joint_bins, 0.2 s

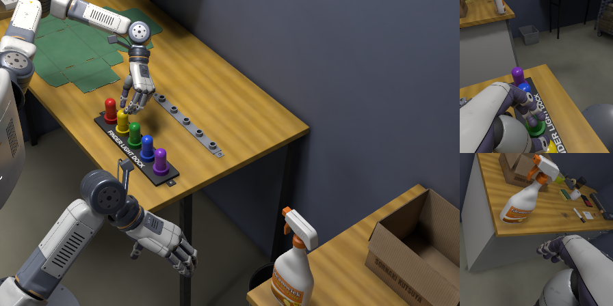R joints 81 52 -49 107 -115 99 -137, 564 -268 307, 0 0 -100, 100 0 0, 96, tips 15 -12 123, 21 106 124, 4 106 125, -13 107 122, -28 104 102. L joints 64 103 -79 106 139 -71 -48, 316 407 123, -39 -33 -86, -67 74 1, 18, tips 15 -30 124, 24 -63 125, 6 -63 125, -10 -40 66, -21 -39 59. Torso joints 643. Base. Camera 747 -1085 1393, -5 73 -69, 99 12 5

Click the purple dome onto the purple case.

128 128 128 128 128 128 128 255 128 128 128 128 128 128 128 128 128 128 128 128 128 128 128 132 115 142 145 104 144 145 37 128 126 128 128 129 128 128 130 128 128 128 128 128 128 128 128 128 128 128
